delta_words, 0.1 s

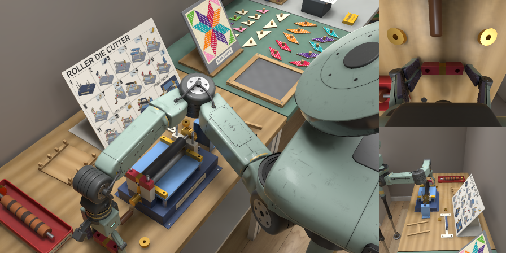R -215 1004 616, 0 100 0, 81 0 -59, 99. Base. Camera 1022, 0 68 73, 100 -1 0

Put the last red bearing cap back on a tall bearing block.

R right 0 close 24 B500500500
